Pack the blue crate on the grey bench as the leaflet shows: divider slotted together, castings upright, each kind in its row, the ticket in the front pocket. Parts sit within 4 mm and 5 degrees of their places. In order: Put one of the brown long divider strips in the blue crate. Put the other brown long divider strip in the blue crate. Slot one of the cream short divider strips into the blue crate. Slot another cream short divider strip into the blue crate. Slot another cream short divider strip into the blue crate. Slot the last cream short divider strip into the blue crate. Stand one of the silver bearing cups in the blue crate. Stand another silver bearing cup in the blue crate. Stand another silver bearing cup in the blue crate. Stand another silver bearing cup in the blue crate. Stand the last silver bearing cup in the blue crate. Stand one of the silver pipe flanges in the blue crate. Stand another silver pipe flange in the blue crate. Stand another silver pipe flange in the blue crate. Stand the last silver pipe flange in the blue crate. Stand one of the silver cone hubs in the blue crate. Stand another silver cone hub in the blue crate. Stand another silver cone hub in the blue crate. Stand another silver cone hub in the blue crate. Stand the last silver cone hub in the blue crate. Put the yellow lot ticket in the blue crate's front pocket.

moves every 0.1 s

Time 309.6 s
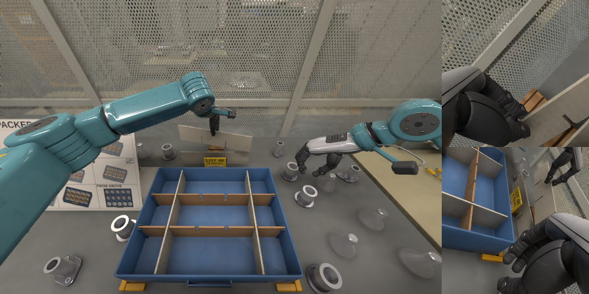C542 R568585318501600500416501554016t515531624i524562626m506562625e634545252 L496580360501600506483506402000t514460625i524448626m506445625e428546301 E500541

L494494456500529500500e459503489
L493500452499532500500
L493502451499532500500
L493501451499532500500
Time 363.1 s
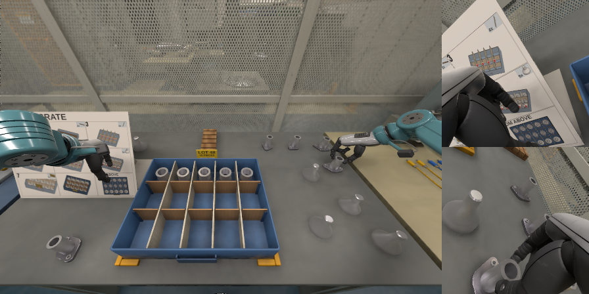C542 R622606352500600500424500565012t515527624i515564625m507543570e623554271 L420585318500600500539500408031t515485625i515422626m506457574e371539251 E500541

R499454500m500500497e505478498
R496447499500501500500
R486454494500505500500m500500497
R473467488499510500500
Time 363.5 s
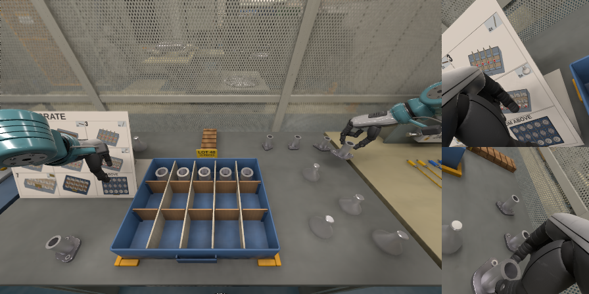C542 R619586351501600500426500568012t515527624i515565625m507544567e626545268 L420584318500600500539500408031t515485625i515422626m506457574e371539251 E500541

R462482483499514500500m500500497
R453493479500517501500
R446499477500519501500
R443500475500520501500m500501499
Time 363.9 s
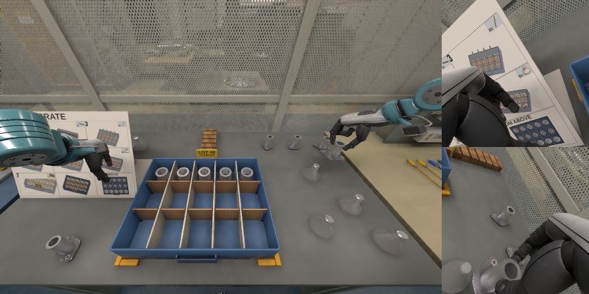C542 R603581344501600500442501582012t515527624i515565625m507544564e633544256 L420584318500600500539500408031t515485625i515422626m506457574e371539251 E500541

R441500474500521501500
R440500474500521501500
R440500474499521501500e494496515
R441500474499521501500
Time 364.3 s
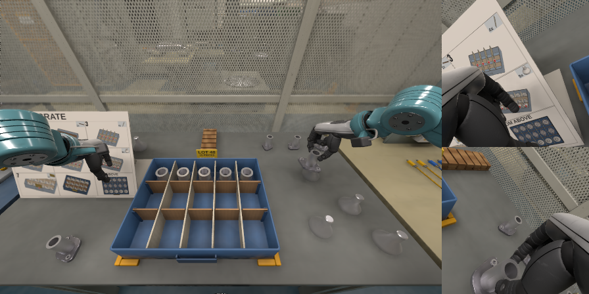C542 R575582332501600500473501596012t515527624i515565625m507544563e632543257 L420585318500600500539500408031t515485625i515422626m506457574e371539251 E500541

R442499475500522501500
R442500475500522501500
R441499475499522501500e456496557
R441499475499521500500e445490559
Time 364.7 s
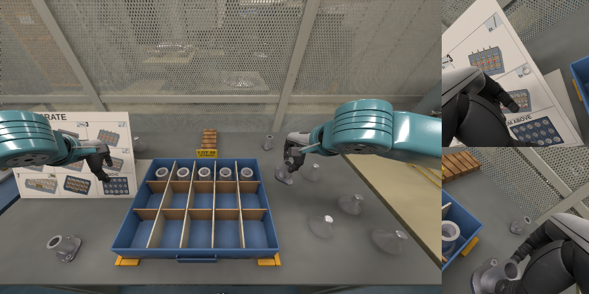C542 R550582321500600500506500600012t515527624i515565625m507545563e619542277 L420585318500600500539500408031t515485625i515422626m506457574e371539251 E500541

R445500476500520500500e437479552
R451500478500519500500e436469540
R465503484500514500500e449473525
R480509491499508500500e470484512
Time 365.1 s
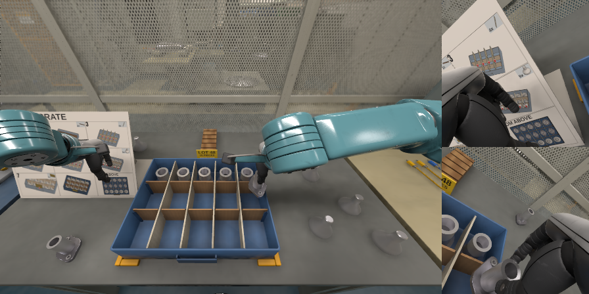C542 R530582312500600500529500596012t515527624i515565625m507544563e594532295 L421585318500600500539500408031t515485625i515422626m506457574e371540251 E500541

R491510496e485491504
Re496497501
hold
R500500500500500500500
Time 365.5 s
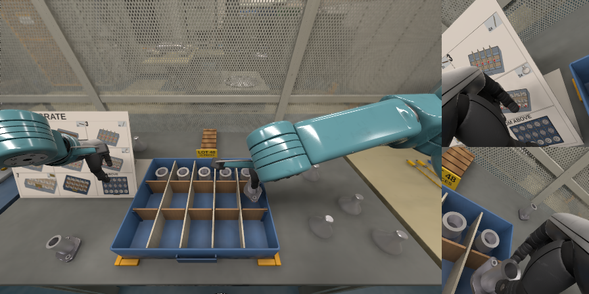C542 R527584310500600499534501594012t515527624i515565625m507545563e590530296 L420584318500600500539500408031t515485625i515422626m506457574e371539251 E500541

hold
hold
R500511501500501500500e497497500
R501527501e496500501
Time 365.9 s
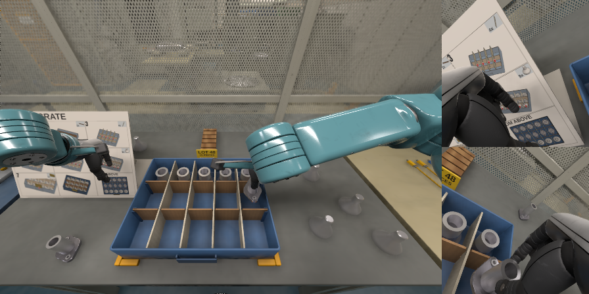C542 R527587311500600500534500594012t515527624i515565625m507545563e590530296 L420584318500600500539500408031t515485625i515422626m506457574e371539251 E500541

R501537501501501500500e496513504
R501541500e495522505
R500537500
R500528500
